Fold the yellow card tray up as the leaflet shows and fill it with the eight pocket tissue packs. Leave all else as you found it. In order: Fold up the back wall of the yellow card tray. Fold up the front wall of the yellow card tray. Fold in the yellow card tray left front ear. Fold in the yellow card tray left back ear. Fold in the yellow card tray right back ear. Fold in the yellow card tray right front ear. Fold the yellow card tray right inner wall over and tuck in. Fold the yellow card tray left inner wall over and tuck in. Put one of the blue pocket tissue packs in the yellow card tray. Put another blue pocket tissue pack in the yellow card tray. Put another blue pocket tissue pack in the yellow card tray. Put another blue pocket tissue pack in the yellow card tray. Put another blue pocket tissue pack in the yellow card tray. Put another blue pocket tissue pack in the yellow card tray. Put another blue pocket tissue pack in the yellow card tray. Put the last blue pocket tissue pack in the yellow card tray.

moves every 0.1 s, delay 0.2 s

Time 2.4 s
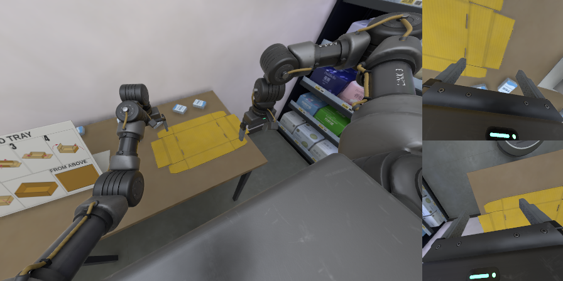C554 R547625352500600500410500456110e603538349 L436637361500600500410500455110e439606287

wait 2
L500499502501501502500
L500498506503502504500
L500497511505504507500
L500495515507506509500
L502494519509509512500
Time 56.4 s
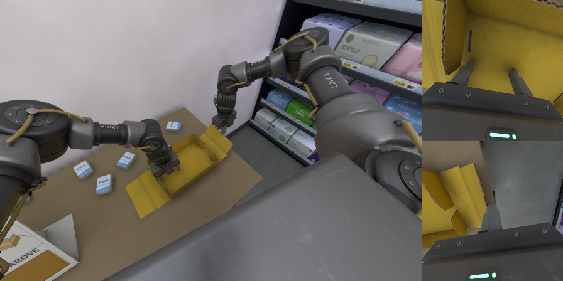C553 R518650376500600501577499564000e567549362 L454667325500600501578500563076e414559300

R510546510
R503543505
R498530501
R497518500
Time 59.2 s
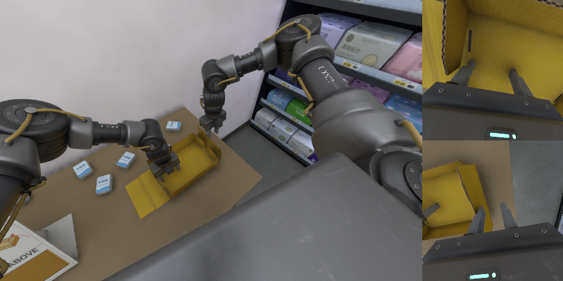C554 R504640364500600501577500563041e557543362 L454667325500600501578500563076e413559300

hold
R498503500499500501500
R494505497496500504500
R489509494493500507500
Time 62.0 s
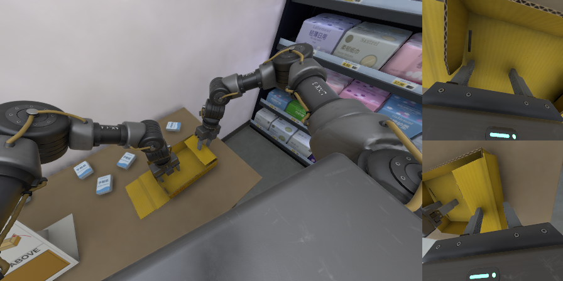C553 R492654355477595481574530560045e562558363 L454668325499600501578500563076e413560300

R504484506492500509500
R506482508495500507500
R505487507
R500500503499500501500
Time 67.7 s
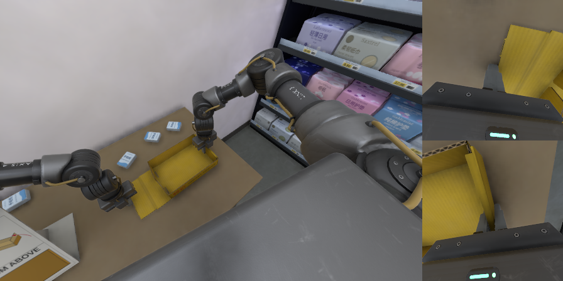C553 R495666357500600500577500564010e545561362 L417668293499600499577501563000e372563274

R500507501 L505504506
hold
hold
L504499505
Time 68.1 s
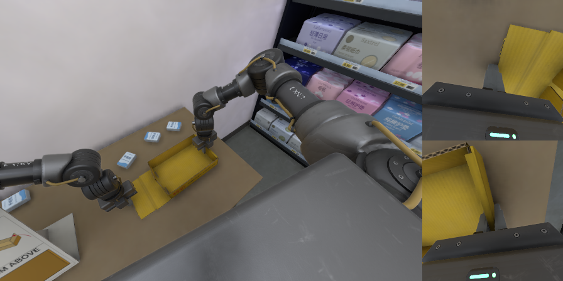C553 R495666357500600500577500564009e545562362 L417668293499600499577502563000e373563274

L504493505
L504485506
R500507499 L505477506
L508471507
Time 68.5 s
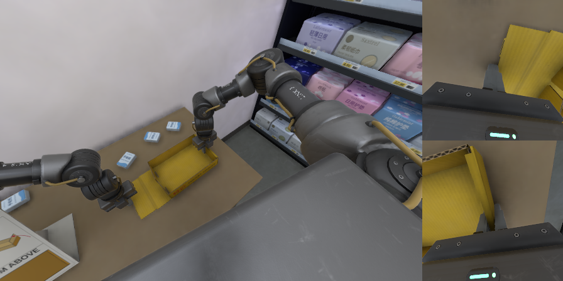C554 R495666357500600500577500564010e545561361 L417667293499600499577501564000e372563273

L511468509
L514467512
L514470512e510473510
L505480505e502481502
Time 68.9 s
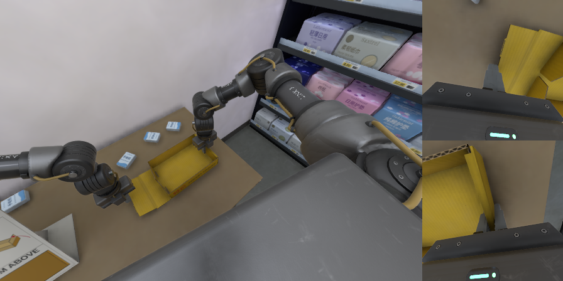C554 R495666357500600501577499564009e545561361 L419658294499600500577501564000e373556274

L492494495
L483517488
L482536487
L489545491
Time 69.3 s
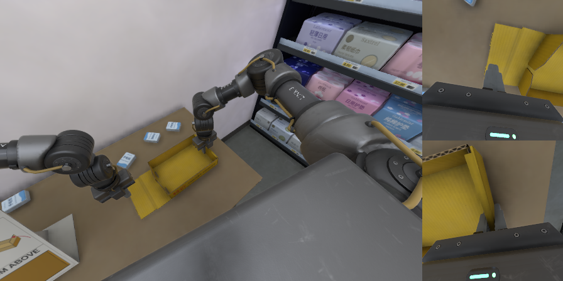C554 R495667357500600500577500564009e544562361 L420650295499600500577500564000e373549275

L496541497
L501529502
L502519503
L502508503
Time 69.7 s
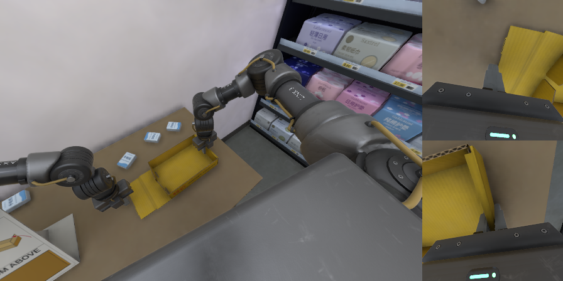C554 R495667357500600501577500564009e545562361 L416664292500600500577500564000e371561271

L502502502
L503493503
L505483504e502485505
L507471507e505476508
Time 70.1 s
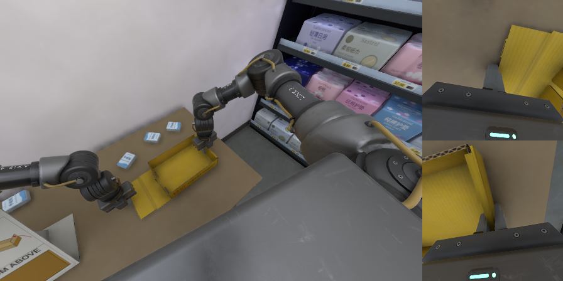C554 R495667357500600500577500564009e544562361 L416669293500600500577500564000e371564272

L512464510e506470510
L517461515
R500506499499500500500 L522463519
L526467523
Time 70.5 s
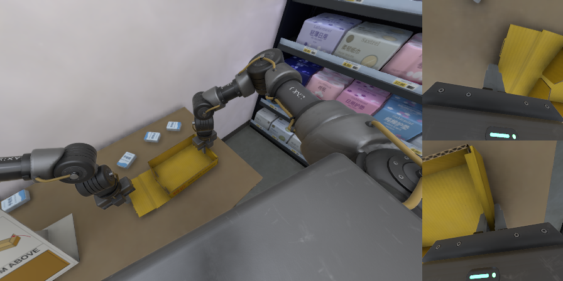C554 R495666357500600501577499564009e545561361 L419659294499600500577501564000e373556274

L530472525
L533477527
L533481527
L524488520
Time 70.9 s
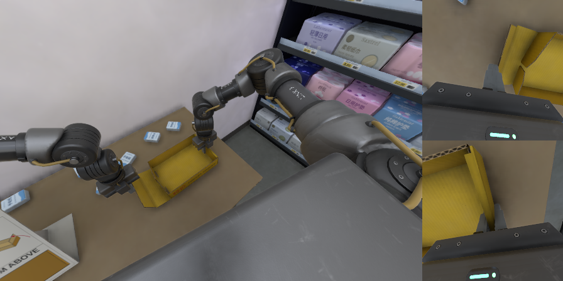C554 R495666357500600501577499564009e544561361 L427646301499600500577500564000e379547280

hold
hold
hold
L500501501500500500540
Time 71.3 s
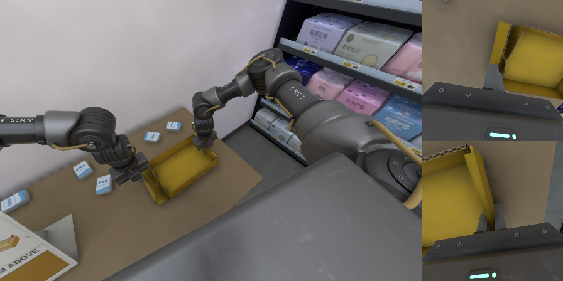C554 R495666357500600500577500564009e544561361 L435641307499600500577500564000e387544286

L500501501500500500540
L500501501500500500540
L500501501500500500540
L500501501500500500540
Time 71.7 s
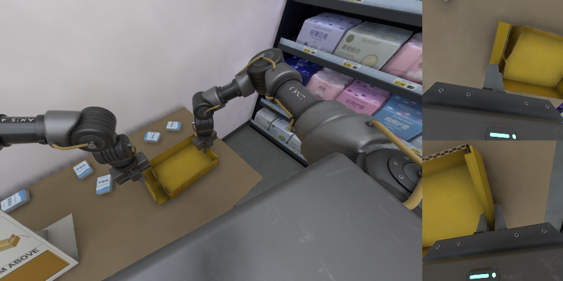C554 R495666357500600501577500564009e544561361 L436641308499600500577500564001e387544286

L501501501500500500538
hold
hold
hold
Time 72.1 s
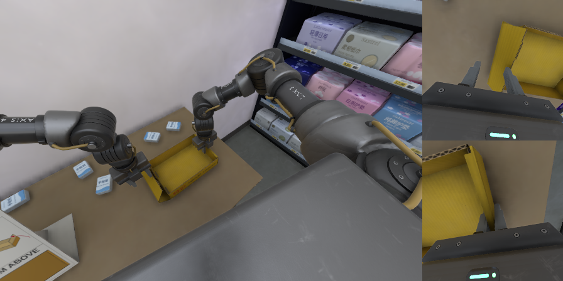C554 R495666357500600501577500564009e544561361 L436641308499600500577500564059e387544286

L503503504502500497500
L508506508505500493500
L512510511508500489500
L514514512510501488500e482521487
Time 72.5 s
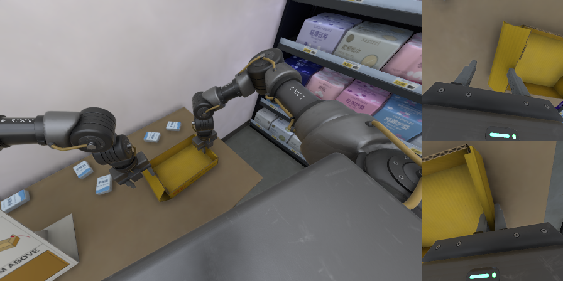C554 R495666357500600500577500564009e544561361 L436642308501600502577498564068e386544286

Re499505499 L514519512510501487500e482525486
L513521512510500488500e481530484
L511520510509500488500e482531482
L508519507509500489500
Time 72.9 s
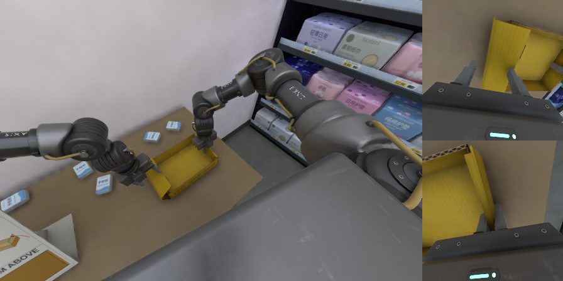C554 R495666357500600501577500564009e545562361 L442647313517598514575478562068e380551282

L505512505506500492500
L502507502
hold
hold
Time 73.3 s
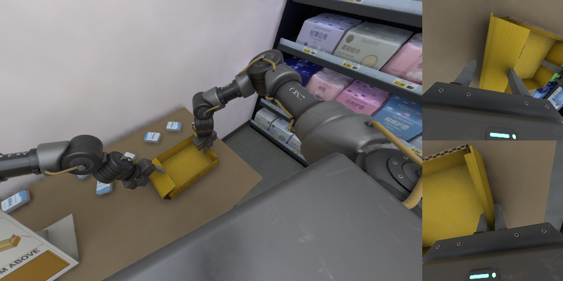C554 R495666357500600501577499564009e545562361 L444653315529593524572463559068e374562275

L504501504500500500478
L507501506
L509502508
L508503508499500501500
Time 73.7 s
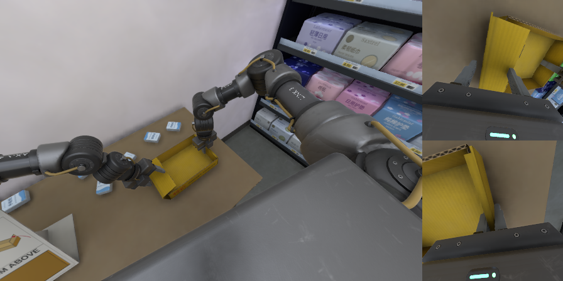C554 R495666357500600501577500564009e545562361 L445653316529593525571462559061e374563274

L506506506497500504500
L504509504494500507500
L501508502
L500505502497500503500
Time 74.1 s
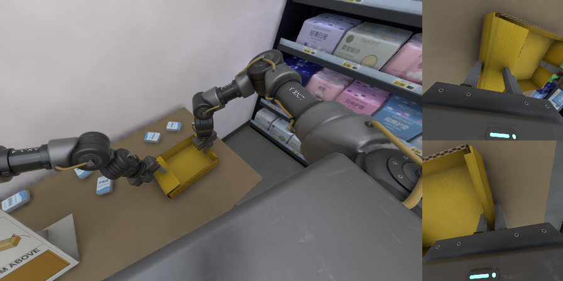C554 R495666357500600501577499564009e545562361 L447654318526594523572465560046e377563278

hold
hold
R500502499 L500509501495501506500
R500498499 L500516501490501512500
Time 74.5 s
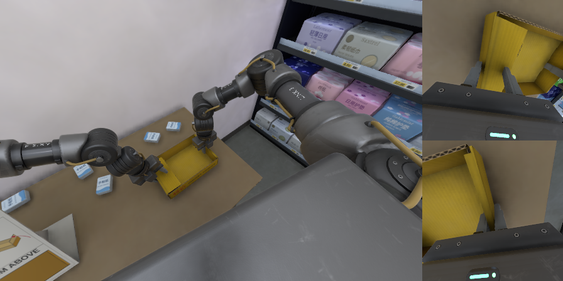C554 R495666357500600500577500564009e544562361 L448655318523595519573470561046e381562282

R500497499 L498521500486500517500
R500497500 L495520497487500517500
L493518494490500513500
L490514492
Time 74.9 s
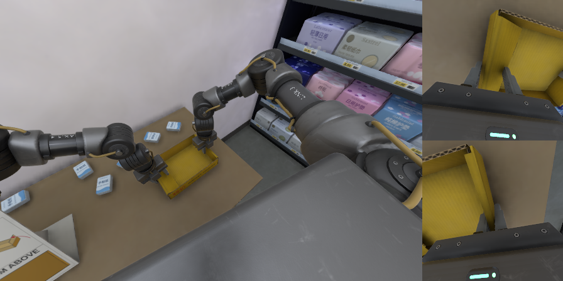C554 R495666356500600500577500564010e545562360 L448659318512599509576485563046e391562288

L492509493498500503500
hold
hold
hold
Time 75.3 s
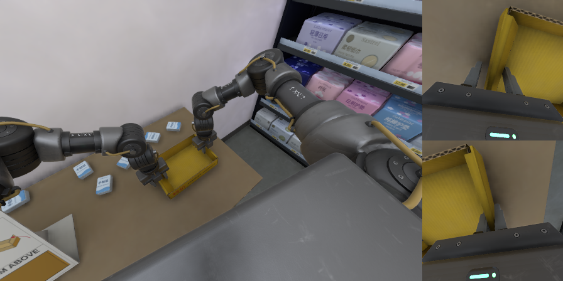C554 R495666356500600500577500564009e545561361 L445664315501600501577499563046e398563292

L499502500499500501462
R500499500 L499503500
hold
L498503499
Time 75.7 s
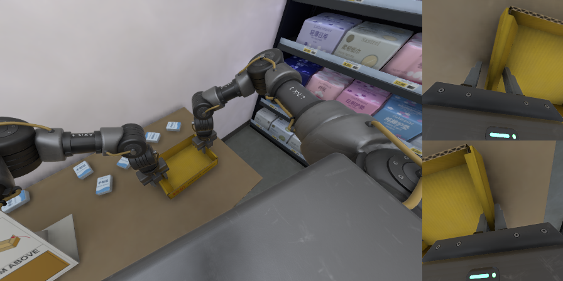C554 R495666356500600500577500564009e544562360 L445664315500600500577500564044e398563293

hold
R501500500 L497504497
R500503500 L498507498
R500506500 L498510498
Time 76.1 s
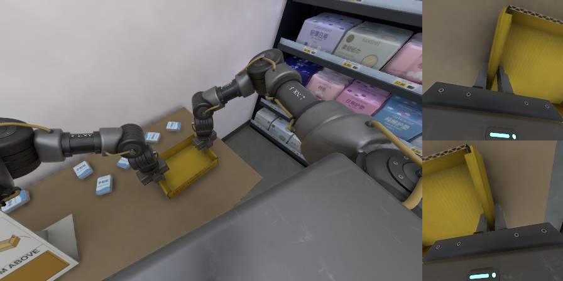C554 R495666356500600500577500564009e545562360 L445665316502600501577498563020e398564292

R500509500 L499514498
R500512500 L499518499
L499519499
L499518499
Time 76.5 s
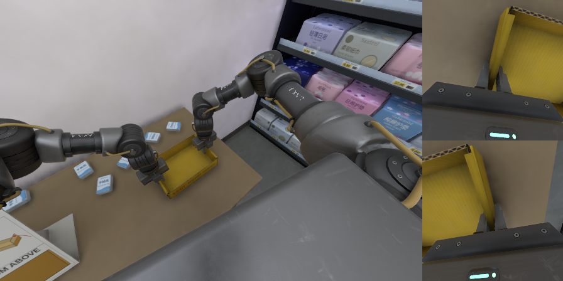C553 R495667358500600500577500564009e544563361 L445665317501600501577498563015e397564293

R500507500 L499516499e505507502
R499502503 L499502503500500500500
hold
hold
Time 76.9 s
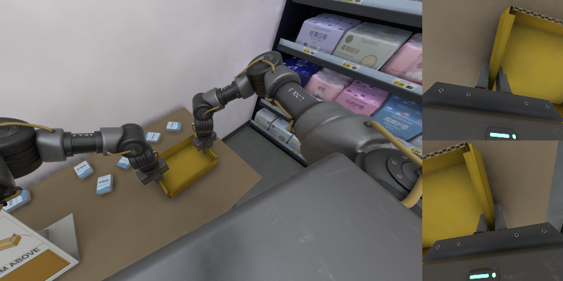C553 R495667358500600501577500563009e544563361 L445665317501600501577499563015e398564294

R499502500 L500502501
hold
L500502501499500500494
L500502501498500501500
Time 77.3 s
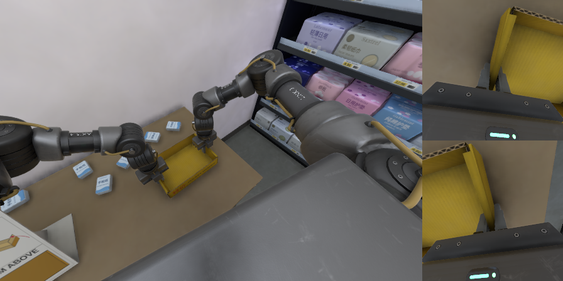C554 R495666358500600500577500564009e545562361 L445664317501600501577498564013e398563293

hold
L500501500498500501500
hold
hold
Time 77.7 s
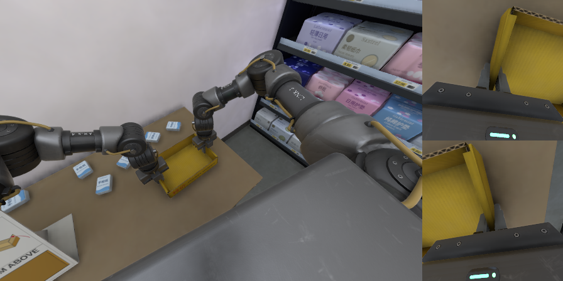C554 R495666358500600500577500564009e545562361 L445664317500600501577499564012e398563293

hold
hold
L500501500498500501513
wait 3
L500501499
L499503499500500500500
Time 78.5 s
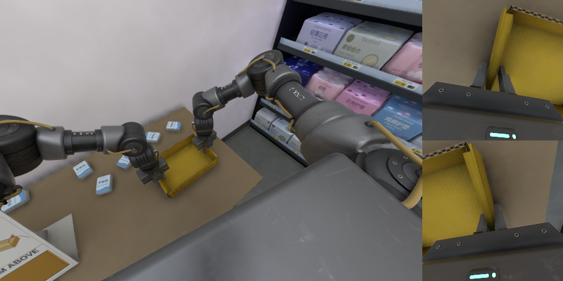C554 R495666357500600500577500564009e545562361 L445664316500600500577500564026e399563293

L499504499
L499506499
L499505500
hold
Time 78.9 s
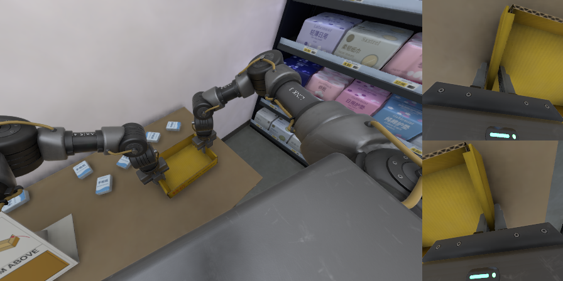C554 R495666357500600500577500564009e545562361 L445665316500600499577500564026e399563293

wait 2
L499502499500500500474
L498501499
hold
L498499499
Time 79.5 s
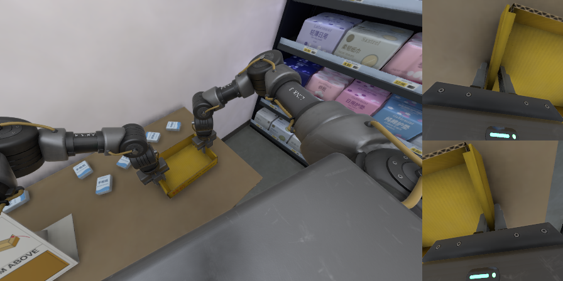C554 R495667357500600500577500564009e544562361 L445666316500600500577500564026e399564293

L500499500
L501498501
hold
hold
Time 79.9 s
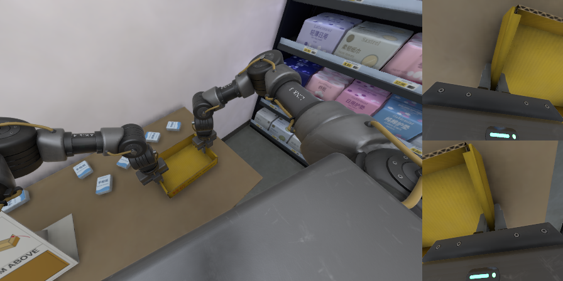C554 R495666357500600500577500564009e545562361 L444666316500600500577500564009e399564293

hold
L501502501
L501505501
L501507500
L501507500
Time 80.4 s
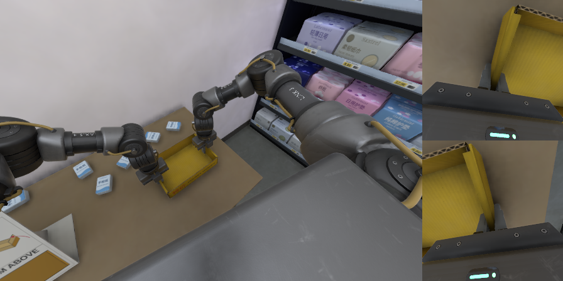C554 R495667357500600500577500564009e545562361 L444666316500600499577500564009e399564293

L501506500
L501503500
hold
hold
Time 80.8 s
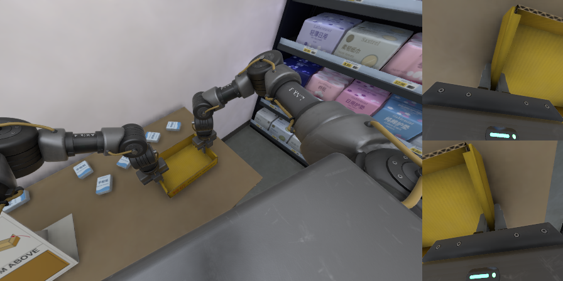C554 R495667358500600500577500563009e544562361 L444666316500600499577500564009e399564293

R499502499500500500515 L501503500500500500515
hold
hold
R500502500
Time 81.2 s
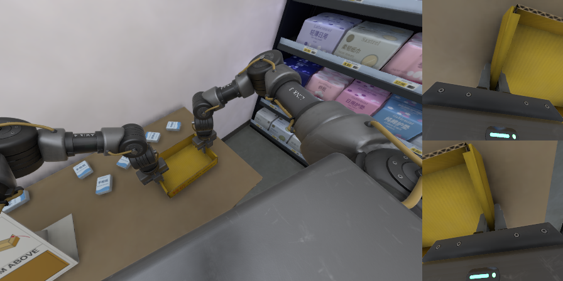C554 R495666357500600500577500563010e545562361 L444666316500600499577500564018e399564293

R500499500 L500498500
R501492499 L500492499
R501483499 L500483499
R501470498 L501471498
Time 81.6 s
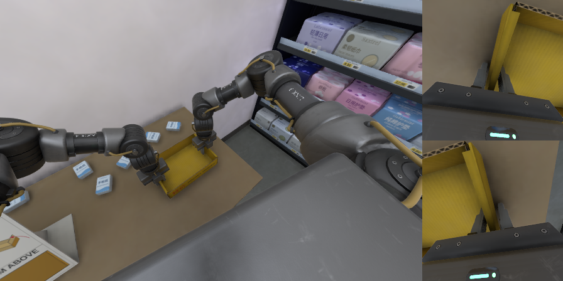C554 R495667357500600500577500564024e544563360 L445666316500600499577500564024e399564293

R501462497 L501463497
R502462499 L500464496
R504471501 L497472495
R507487504 L494487494
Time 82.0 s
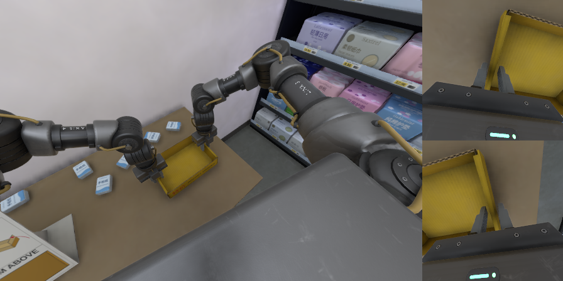C554 R495656356500600500577500563024e547556361 L445655315500600500577500564024e397558293

R508500506 L492500493
R506509505 L494510495
R503513502 L497513498
R501515501 L498516499
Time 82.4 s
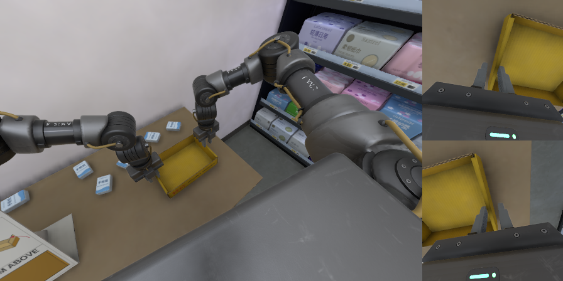C554 R498651358500600500577500563024e550552362 L443651313500600500577500564024e394553291

R501518501e494509500 L498520499
R502519501 L498520499
R502517502 L498519499
R499503504499500500500 L499502504499500500500
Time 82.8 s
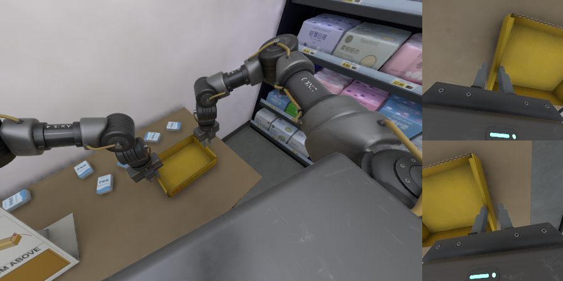C553 R497652360499600501577501564024e550553364 L442652315501600502577498564024e393555293

hold
hold
R499503500501500499500
L500503500
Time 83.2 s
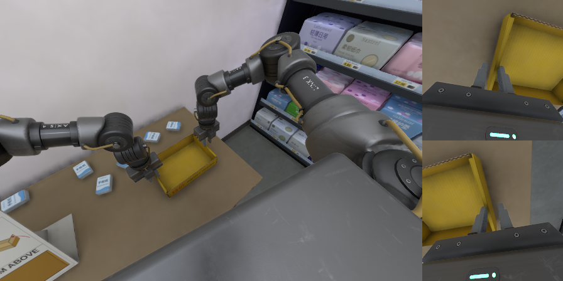C554 R497652359498600499577502564024e551552361 L443651314502600501577498564023e393554290

R500504500 L500501501
R501505501501500498500 L501497503499501502500
L503497505
R500505500501500498500 L504502507
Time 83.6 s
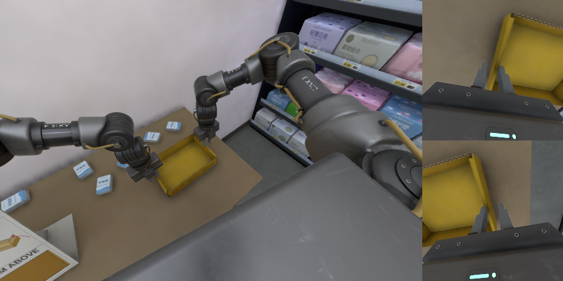C554 R497652359499600500577501564024e550552362 L443651314501600501577498564024e393554291

L503514506499500501500
L502528504
L501535501
L500533500
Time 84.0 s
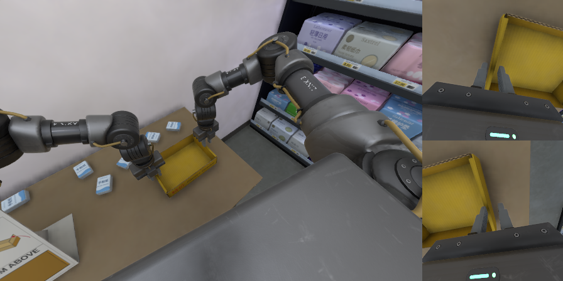C554 R497652359500600501577499564024e549552362 L444653316499600500578501563024e396555292

L500523501
L499513500
hold
hold
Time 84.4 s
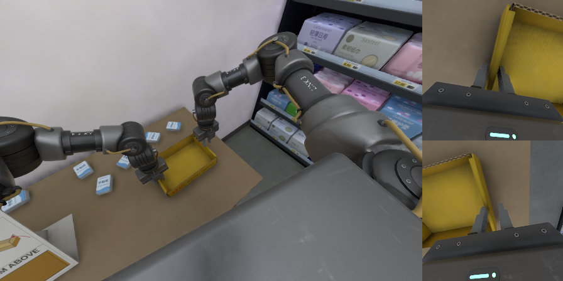C554 R497652359500600501577499564024e549552362 L444664316499600500577501563024e398563293

hold
L499500500500500500483
L498499500
hold
L498498500
hold
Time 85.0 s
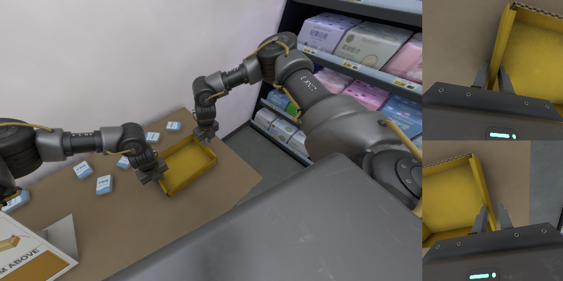C554 R497652359500600501577499564024e549552362 L444664316499600500577500563024e398564293

L499498500
R502506501
hold
hold
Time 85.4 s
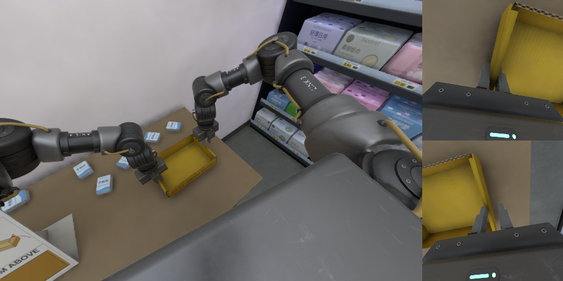C554 R497652359500600501577499564024e549552362 L443664316500600501577500563009e397564292

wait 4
L501500500
hold
hold
hold
L501503501
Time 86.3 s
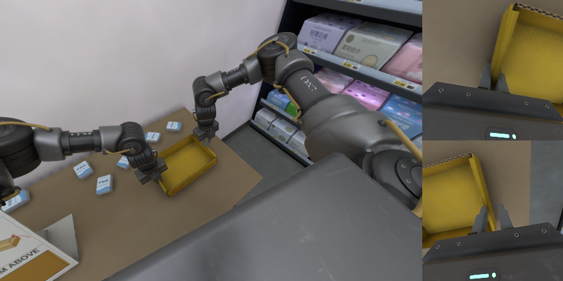C554 R497652359500600501577499564024e549552362 L444664316499600500577501564009e398563293

L501506501
L501508501
L501508501
L501511501
L501513501
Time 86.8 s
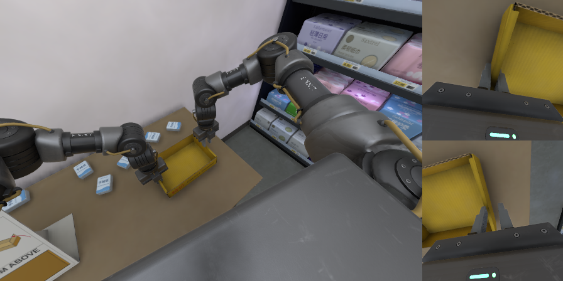C554 R497652359500600501577499564024e549552362 L444665316499600500577501564009e398564293

hold
hold
hold
L500513501
